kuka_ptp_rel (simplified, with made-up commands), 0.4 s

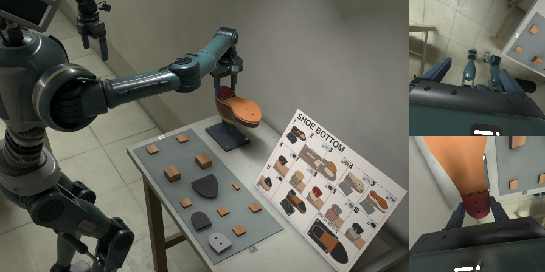R joints 94 27 -100 53 -82 85 -52, 616 -239 198, 1 1 -100, -98 22 -1, 54. L joints 152 29 -134 125 134 -62 63, 328 130 316, 0 0 -100, 0 -100 0, 110. Torso joints 400. Base. Camera -353 -1172 1077, 53 57 -63, 73 -68 0

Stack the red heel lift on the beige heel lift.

R: PTP_REL {A1 -0.05, A2 0.00, A3 0.00, A4 -0.02, A5 -0.01, A6 -0.04, A7 -0.02}
R: GRIP(67.3)
